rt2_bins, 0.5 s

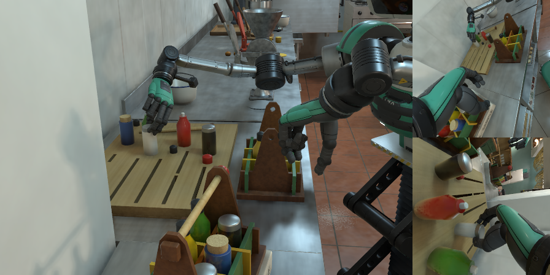R 691 -287 107, 56 9 -83, -8 100 5, 34, tips 15 21 124, 24 71 125, 6 71 125, -10 40 67, -21 39 60. L 520 279 213, 2 -7 -100, -32 94 -8, 40, tips 15 -19 124, 24 -75 126, 7 -75 125, -10 -41 66, -21 -39 59. Base. Camera 896 929 549, -27 -89 -36, -95 30 -3

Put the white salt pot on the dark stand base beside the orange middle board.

0 114 143 155 128 128 133 211 129 137 126 128 121 127 128 125 127 128 128 124 129 129 124 128 128 128 128 128 128 148 128 128 128 128 128 128 128 128 128 128 128 128 128 128 128 128 128 128
